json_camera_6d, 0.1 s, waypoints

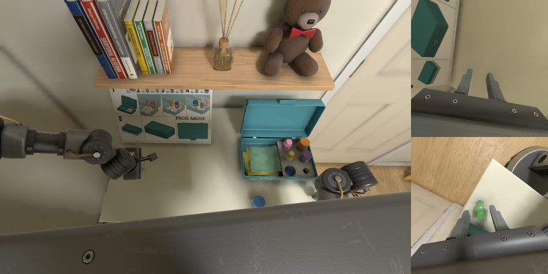R 451 220 757, 0 50 87, -73 59 -34, 45. L -259 107 783, 0 14 99, 3 99 -14, 32. Base. Head -6 60. Camera 1619, 0 -50 -87
{"right": {"position": [0.451, 0.220, 0.757], "rotation": [0.687, 0.632, -0.358, -0.726, 0.595, -0.344], "gripper": 0.045}, "left": {"position": [-0.259, 0.107, 0.783], "rotation": [1.000, -0.027, 0.003, 0.028, 0.990, -0.139], "gripper": 0.032}, "base": [0.000, 0.000, 0.000], "head": [-0.101, 1.052]}

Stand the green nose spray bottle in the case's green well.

{"right": {"position": [0.451, 0.227, 0.768], "rotation": [0.696, 0.626, -0.352, -0.718, 0.604, -0.346], "gripper": 0.045}, "left": {"position": [-0.259, 0.108, 0.783], "rotation": [1.000, -0.027, 0.003, 0.028, 0.990, -0.139], "gripper": 0.032}, "base": [0.001, 0.000, -0.001], "head": [-0.092, 1.042]}
